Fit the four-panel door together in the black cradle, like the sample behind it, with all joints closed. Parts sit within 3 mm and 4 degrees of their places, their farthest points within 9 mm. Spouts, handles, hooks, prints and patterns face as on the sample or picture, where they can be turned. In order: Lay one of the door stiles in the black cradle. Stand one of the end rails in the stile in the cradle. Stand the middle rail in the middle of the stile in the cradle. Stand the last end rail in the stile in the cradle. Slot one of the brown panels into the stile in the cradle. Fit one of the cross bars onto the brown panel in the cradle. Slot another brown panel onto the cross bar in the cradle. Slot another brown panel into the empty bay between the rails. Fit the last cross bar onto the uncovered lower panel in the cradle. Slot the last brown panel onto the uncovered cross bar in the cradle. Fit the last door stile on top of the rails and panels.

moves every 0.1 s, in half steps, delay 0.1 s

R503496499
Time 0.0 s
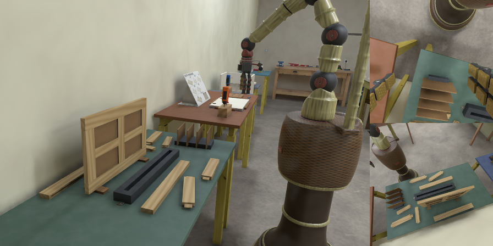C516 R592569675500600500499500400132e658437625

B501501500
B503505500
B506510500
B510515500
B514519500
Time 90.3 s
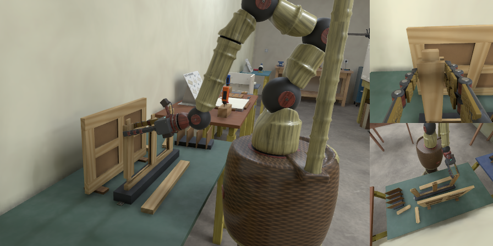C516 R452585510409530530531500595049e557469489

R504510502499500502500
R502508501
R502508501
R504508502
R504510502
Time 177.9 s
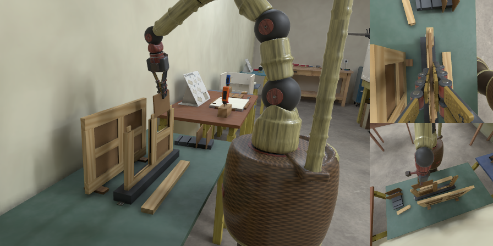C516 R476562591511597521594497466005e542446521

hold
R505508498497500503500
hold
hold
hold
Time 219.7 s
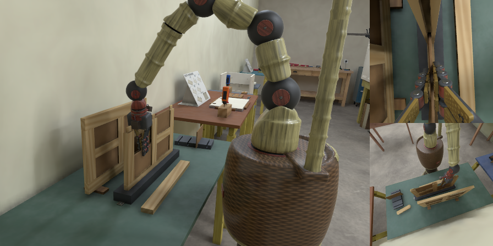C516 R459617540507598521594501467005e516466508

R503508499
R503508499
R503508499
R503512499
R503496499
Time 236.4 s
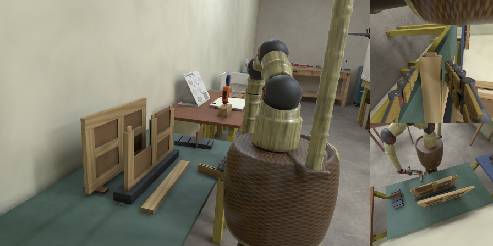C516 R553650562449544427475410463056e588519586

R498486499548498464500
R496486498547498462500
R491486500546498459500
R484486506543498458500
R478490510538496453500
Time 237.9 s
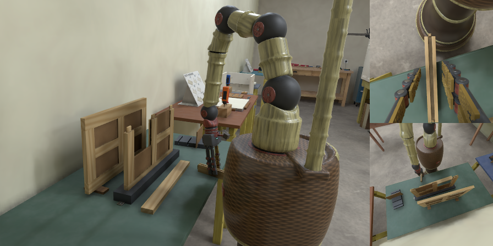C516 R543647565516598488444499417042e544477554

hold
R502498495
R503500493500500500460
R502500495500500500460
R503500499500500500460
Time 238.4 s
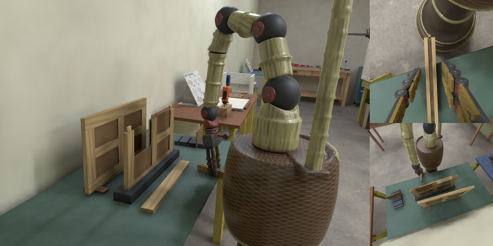C516 R543647564516598488444499417042e544478554

R503498499
hold
R501496498500500500462
hold
hold
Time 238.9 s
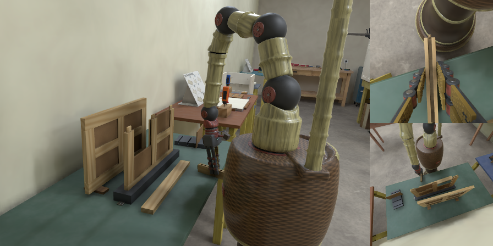C516 R543647565517598488444499417020e544478554

hold
hold
hold
hold
hold
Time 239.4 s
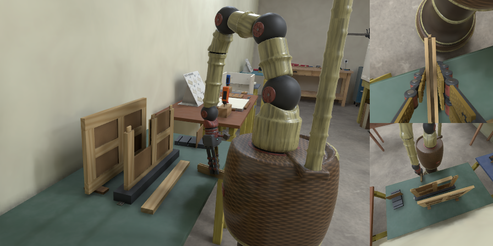C516 R543647565517598488444499417019e544478554

hold
R497476497
R489456495500494500500
R464440488497482503500
R441434481491470505500
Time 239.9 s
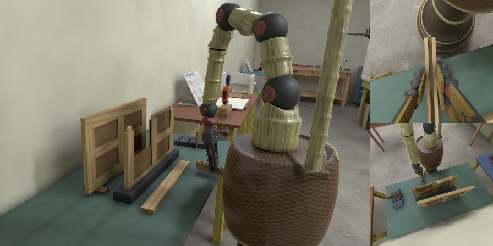C516 R540640564517598488448498415019e544472549

R425430478489460506500
R422426479484456506500
R425424478482452507500
R425420478480450506500
R427420477479450504500
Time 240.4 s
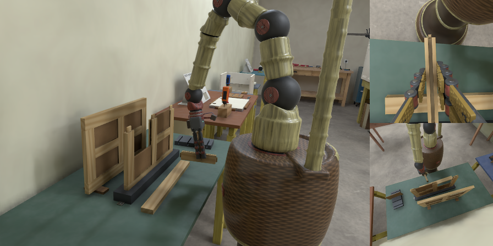C516 R520622558518597482485485402019e539461537

R425420476479448502500
R425420476478446499500
R425420476479446497500
R427420477480446496500
R427420477478446495500
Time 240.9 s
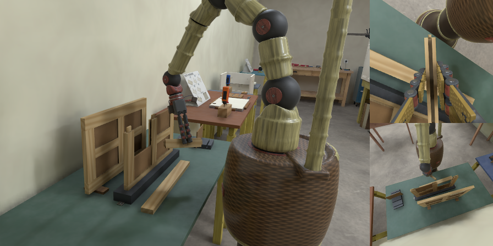C516 R501602552530593477530468410019e532456528

R427420477480446491500
R425422478481446489500
R423424477483446488500
R420426478485448489500
R417432479486450487500
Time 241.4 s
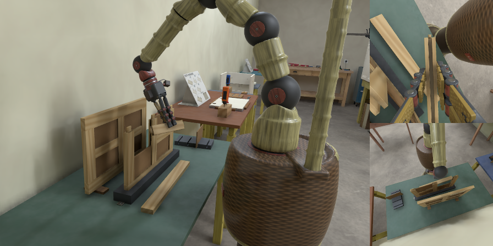C516 R481583546548586482563452439019e521458521

R413436479489452486500
R411446483491454485500
R410456487493458486500
R423472492495468491500
R439484495498478495500
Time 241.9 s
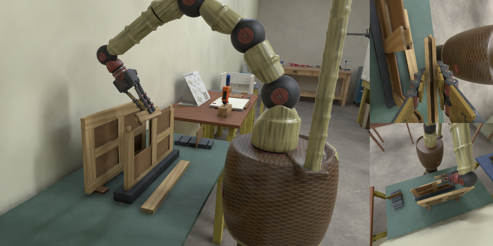C516 R459571542562578497574440470019e505468515

R470492498
R492494499500496500500
hold
R503496499
R501500498
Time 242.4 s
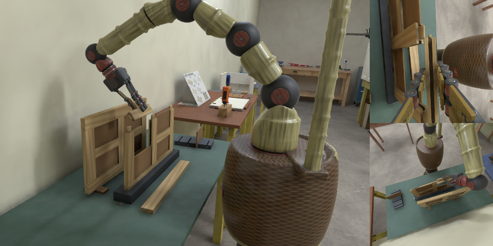C516 R455570542563578500575439474019e502470514

R500512496498500499500
R501522492
R505526493
R504522495
R503512497
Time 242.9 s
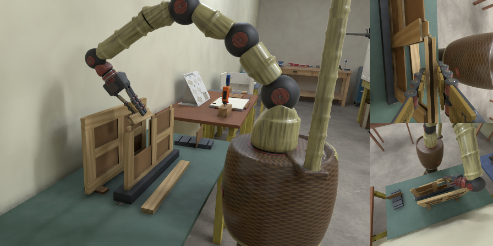C516 R455575541563577499575439474019e501473514

R503502499500500500500
hold
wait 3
R503498497
R503504497
R503508499
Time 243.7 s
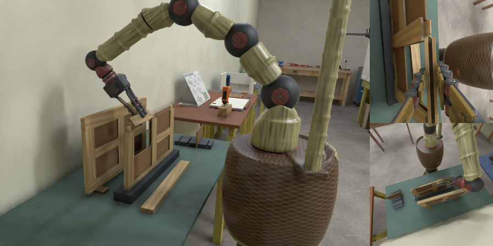C516 R455576541563577499575439474019e500473514

R501508498
R501508498
R503496497
hold
R503492497
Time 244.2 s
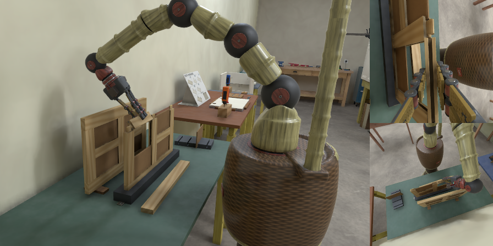C516 R455578541564577499574438474019e500474514

hold
hold
hold
R503494497503500512500
R506492496509500524500
R511490494512500532500
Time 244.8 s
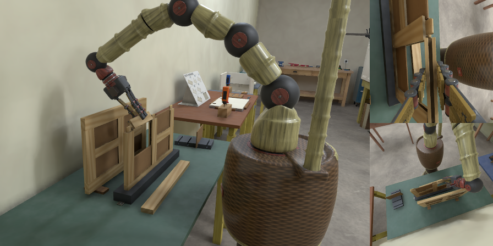C516 R455578541559581500578443473019e504469513

R511492494512500532500
R509492495510500533500
R506494496510500531500
R506496496510500531500
R509496495510500531500
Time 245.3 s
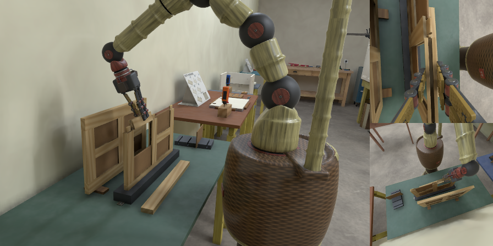C516 R457577540534593509590470468019e520454508

R509498495510500531500
R509498495509500528500
R509500495509500524500
R506502496506500520500
R503502497503500512500
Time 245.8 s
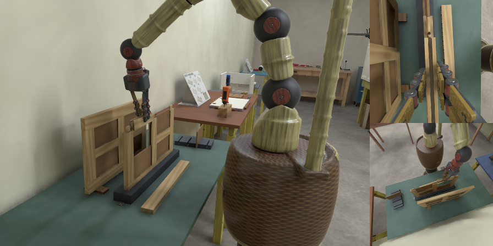C516 R459577539510598518594496467019e533446503

hold
hold
R498498499500502500500
R497496501500504500500
R497496501500504500500
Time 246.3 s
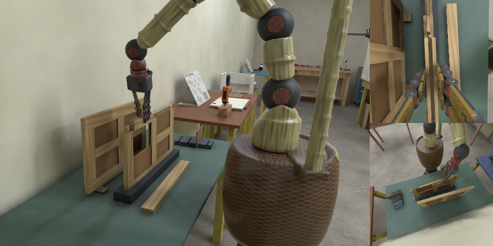C516 R458578539507598519594500466019e533446503

R500496500
hold
hold
R503498499
R503504499
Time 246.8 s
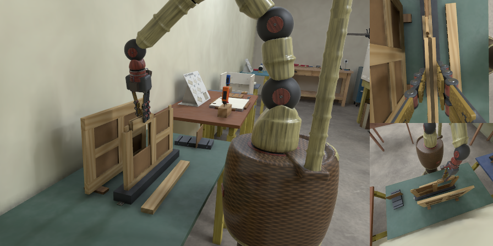C516 R458578540507598519594500465019e533446503

R503508499
R503512499
R501514498
R503496499
hold
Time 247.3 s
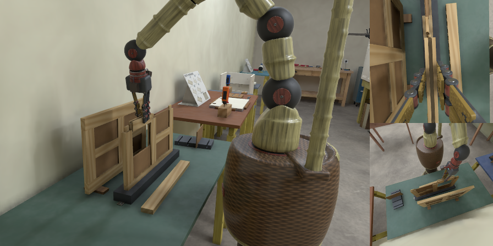C516 R458578540507598519594500465019e532447503

hold
hold
hold
hold
hold
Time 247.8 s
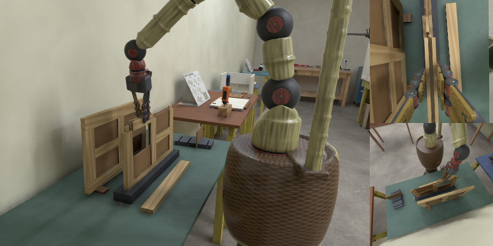C516 R458578540507598519594500465019e533447503

hold
R498492499
R497488503499500502500
hold
hold
R503496499
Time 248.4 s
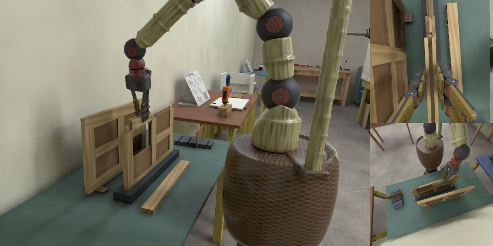C516 R457577540507598518594500465019e533446503

hold
hold
hold
hold
R508496497
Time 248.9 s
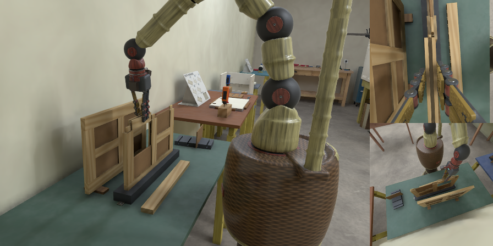C516 R457577540507598519594500465019e533446503

R513496495
R513496495
hold
hold
hold
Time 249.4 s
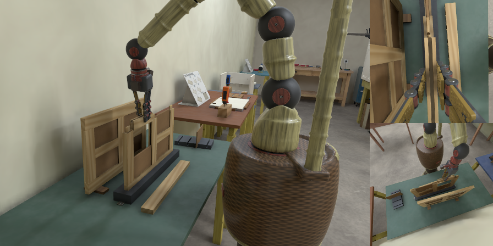C516 R459577539507598519594500465019e534446503

hold
hold
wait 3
R502498501
R503500499
R503504499
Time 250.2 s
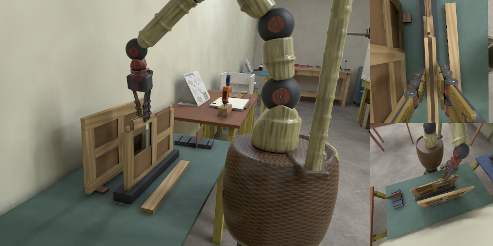C516 R459577539507598519594500465019e534446503

R503506499
R503508499
R503508499
R503508499
hold
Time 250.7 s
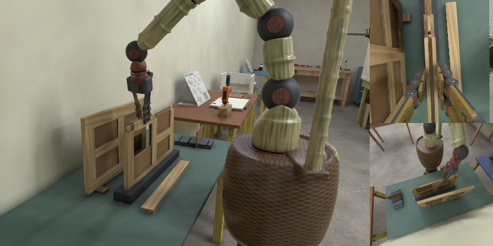C516 R459580540507598519594500465019e533447503

R503504497
hold
hold
R504526500
R504548500500498500500
R504564500
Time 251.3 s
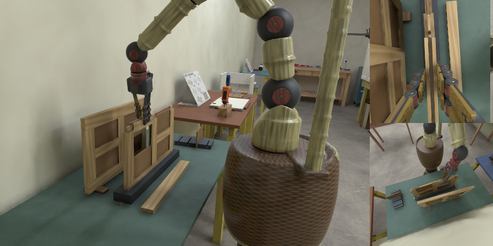C516 R459583540506598518594500465019e531448504

R503566499
R504574500
R507578499
R507572499
R505558498
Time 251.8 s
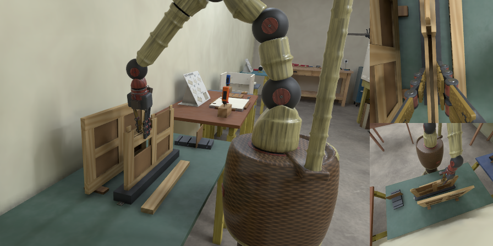C516 R459600540506598519594500466019e522456507

R505536498
hold
hold
hold
hold
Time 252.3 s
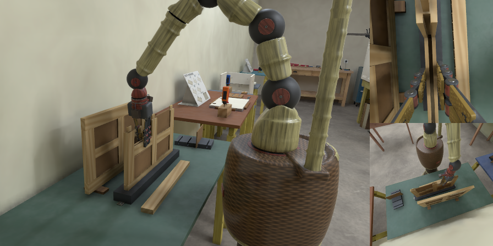C516 R459605540506598519594501466019e520458508

R504512500
R504520500
R504526500
R505526498
R505526498
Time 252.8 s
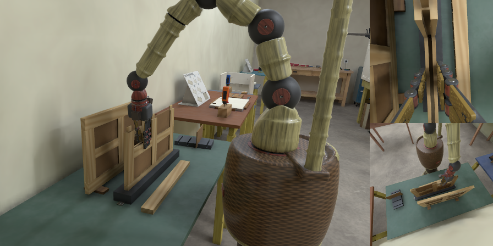C516 R458608540506598519594501466019e518460508

R505524498
R505524498
hold
R505524498496500498500
R507524499
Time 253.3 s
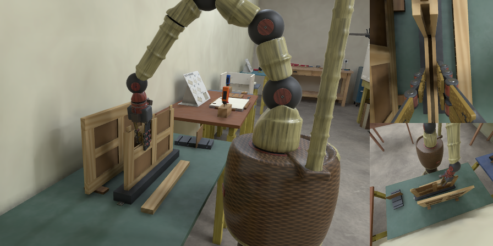C516 R458609540506598520594501466019e517461508

hold
hold
R507512499497500501500
R505502498500500500500
R504500500
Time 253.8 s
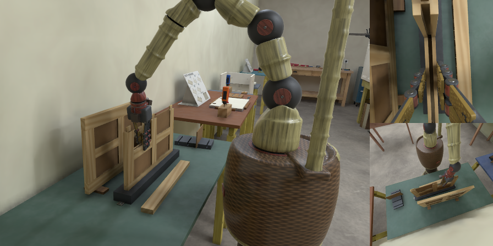C516 R458609540507598520594500466019e517461508

hold
hold
R504494500
hold
hold
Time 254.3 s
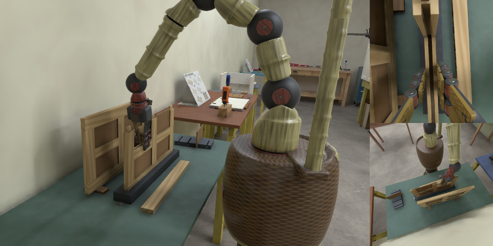C516 R458609540507598520594500466019e518460508

hold
R503496499
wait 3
R503496499500500500517
hold
hold
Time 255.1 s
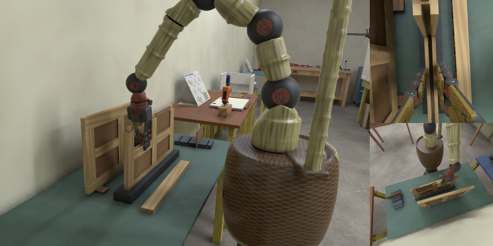C516 R458609540507598520594500466019e518460508

hold
hold
hold
hold
hold
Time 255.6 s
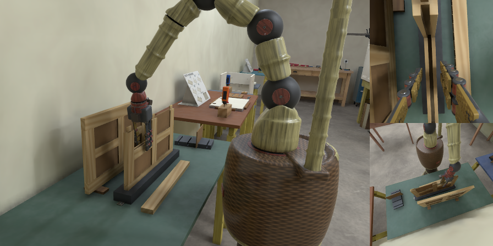C516 R459609540507598520594500466036e518460508

R502478501
R502456501
R500440500
R503442499
R500440500
R500440500
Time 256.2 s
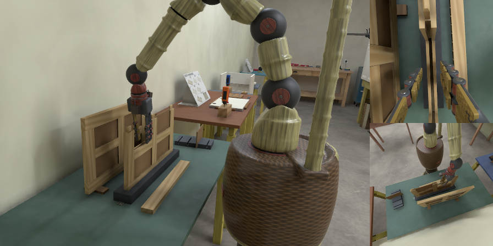C516 R458598540506598520594501466036e525454506

R500440500
R503442499
R504440502
R508440506
R523438523
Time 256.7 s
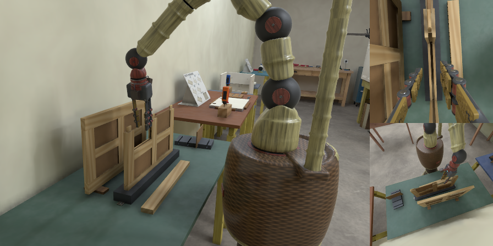C516 R459583540507598520594500466036e532447504

R537438540500500500488
R556446562
R564454578
R568470589498498499500
R566482594
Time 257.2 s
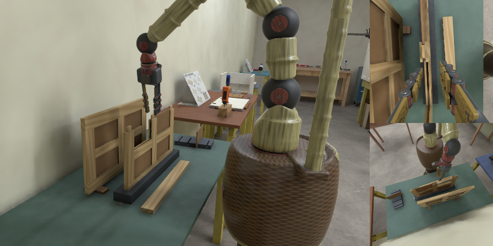C516 R470570555506598519594501466028e545441507

R565496596501498498500
R563504595503498499500
R560514596503498499500
R558518596503498499500
R556524597503498499500
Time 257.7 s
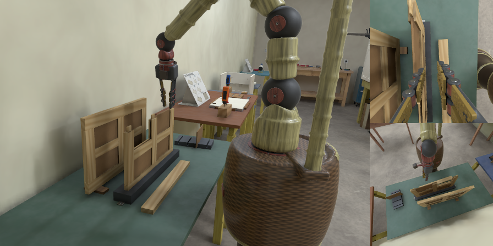C516 R486571580506598518595500468024e549442516

R556528597503498499500
R554532596503498499500
R553534593503498499500
R550536594
R550538594502498501500
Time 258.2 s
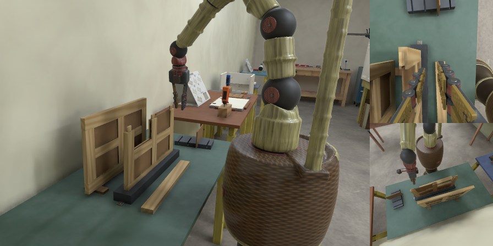C516 R499579605506598519595500470024e549448531

R548540595502496501500
R548544595
R546546594503498499500
R546546594
R544546594504498500500
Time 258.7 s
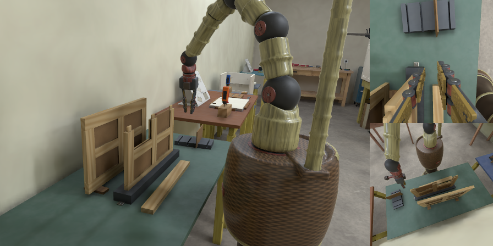C516 R511590630506598518596500472024e549458549

R545548592
R545550592503498499500
R545550592
R542552593502498501500
R542550593
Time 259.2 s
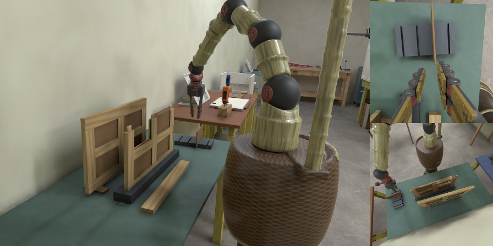C516 R522603655506598519596499473024e552473567

R544548589
R541546581504498500500
R527550553
R513550525
R502530505
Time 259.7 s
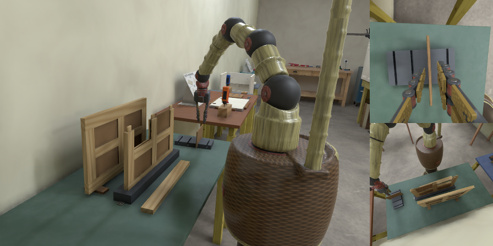C516 R531616674505598519597500475024e555489580

hold
R499496497
hold
hold
hold
